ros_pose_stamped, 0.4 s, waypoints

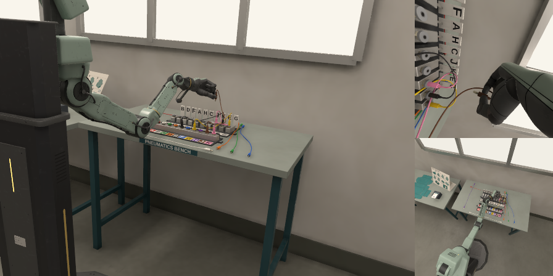R 887 -285 1060, 23 -90 -38, 97 18 17, 0, tips 22 42 129, 25 66 131, 8 54 76, -13 52 67. Base. Camera -845 -835 1400, 90 31 -31, 34 -94 7
pose: {position: {x: 0.8870, y: -0.2851, z: 1.0602}, orientation: {x: 0.564, y: 0.608, z: -0.301, w: 0.471}}
gripper: {position: 0.0000}
thumb: {thumb_x: 0.0224, thumb_y: 0.0421, thumb_z: 0.1287}
index: {index_x: 0.0247, index_y: 0.0658, index_z: 0.1312}
middle: {middle_x: 0.0080, middle_y: 0.0538, middle_z: 0.0760}
ring: {ring_x: -0.0133, ring_y: 0.0520, ring_z: 0.0674}
base: {forward: 0.0000, left: 0.0000, turn_left: 0.000}

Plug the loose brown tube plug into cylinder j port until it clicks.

pose: {position: {x: 0.8975, y: -0.2575, z: 0.9778}, orientation: {x: 0.578, y: 0.572, z: -0.400, w: 0.423}}
thumb: {thumb_x: 0.0243, thumb_y: 0.0591, thumb_z: 0.1198}
index: {index_x: 0.0286, index_y: 0.0485, index_z: 0.1197}
middle: {middle_x: 0.0080, middle_y: 0.0534, middle_z: 0.0768}
ring: {ring_x: -0.0133, ring_y: 0.0521, ring_z: 0.0674}
base: {forward: 0.0001, left: 0.0000, turn_left: 0.000}
